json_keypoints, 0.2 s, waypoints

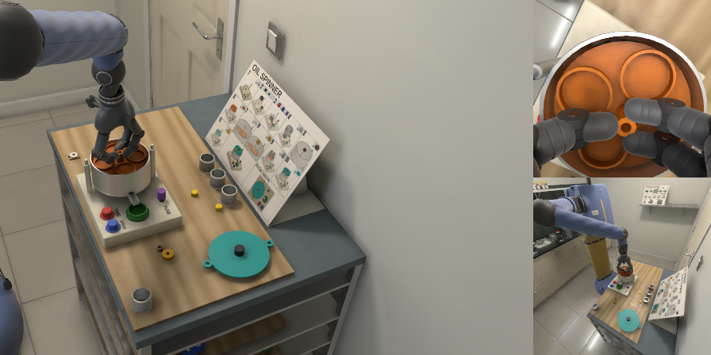R 691 -125 154, 3 3 -100, 67 74 5, 3, tips 0 -15 158, 15 11 160, -15 11 160. Base. Camera 807 -1327 1141, 17 74 -65, 98 -14 11
{"arm": {"points": [687.5, -129.1, 273.7, 683.6, -133.8, 153.3, 699.1, -116.6, 154.4], "thumb": [0.0, -14.6, 158.2], "index": [15.2, 11.0, 159.9], "middle": [-15.2, 11.4, 160.1]}, "base": [0.0, 0.0, 0.000]}

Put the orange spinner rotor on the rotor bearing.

{"arm": {"points": [687.3, -128.9, 255.7, 684.7, -132.4, 135.4, 698.1, -117.6, 136.3], "thumb": [0.0, -10.2, 155.8], "index": [15.2, 6.7, 157.9], "middle": [-15.2, 5.7, 157.2]}}
